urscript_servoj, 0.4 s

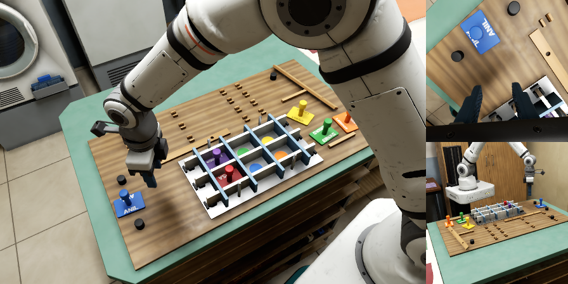R joints -26 33 104 -1 43 -18, 537 233 122, 1 0 -100, 70 -72 1, 42. Torso joints 564. Base. Camera 119 373 719, 51 -39 -77, -65 -76 -5
servoj([-0.4571, 0.5750, 1.8131, -0.0105, 0.7493, -0.3084])
rq_move(157)
set_torso([0.564])
set_base([0.000, 0.000, 0.0000])

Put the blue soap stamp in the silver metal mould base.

servoj([-0.5297, 0.7227, 1.5711, 0.0015, 0.8392, -0.2183])
set_base([0.000, 0.000, -0.0002])
